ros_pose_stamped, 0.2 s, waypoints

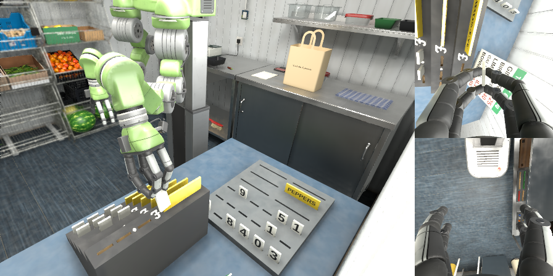R 314 -48 162, 0 0 -100, 0 100 0, 126, tips 18 -74 147, 18 74 147, -18 74 147, -18 -74 147. L 417 654 296, -1 43 -90, -36 84 41, 0, tips 18 7 146, 18 -9 146, -18 -5 146, -18 5 145. Base. Camera 594 1031 678, -55 -65 -52, -78 63 4
right_pose: {position: {x: 0.3143, y: -0.0479, z: 0.1621}, orientation: {x: 0.000, y: 1.000, z: 0.000, w: 0.001}}
right_gripper: {position: 0.1261}
right_thumb: {thumb_x: 0.0184, thumb_y: -0.0738, thumb_z: 0.1467}
right_index: {index_x: 0.0184, index_y: 0.0736, index_z: 0.1467}
right_middle: {middle_x: -0.0184, middle_y: 0.0736, middle_z: 0.1467}
right_ring: {ring_x: -0.0184, ring_y: -0.0736, ring_z: 0.1467}
left_pose: {position: {x: 0.4175, y: 0.6541, z: 0.2959}, orientation: {x: -0.177, y: 0.959, z: 0.220, w: 0.035}}
left_gripper: {position: 0.0000}
left_thumb: {thumb_x: 0.0181, thumb_y: 0.0075, thumb_z: 0.1461}
left_index: {index_x: 0.0184, index_y: -0.0085, index_z: 0.1461}
left_middle: {middle_x: -0.0184, middle_y: -0.0048, middle_z: 0.1456}
left_ring: {ring_x: -0.0184, ring_y: 0.0053, ring_z: 0.1453}
base: {forward: 0.0000, left: 0.0000, turn_left: 0.000}

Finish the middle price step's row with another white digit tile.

right_pose: {position: {x: 0.3143, y: -0.0479, z: 0.1621}, orientation: {x: 0.000, y: 1.000, z: 0.001, w: 0.001}}
left_pose: {position: {x: 0.4638, y: 0.6266, z: 0.3077}, orientation: {x: -0.135, y: 0.965, z: 0.222, w: 0.045}}
left_thumb: {thumb_x: 0.0182, thumb_y: -0.0099, thumb_z: 0.1368}
left_index: {index_x: 0.0184, index_y: 0.0163, index_z: 0.1323}
left_middle: {middle_x: -0.0184, middle_y: 0.0177, middle_z: 0.1322}
left_ring: {ring_x: -0.0184, ring_y: -0.0173, ring_z: 0.1320}
base: {forward: 0.0002, left: 0.0000, turn_left: 0.000}
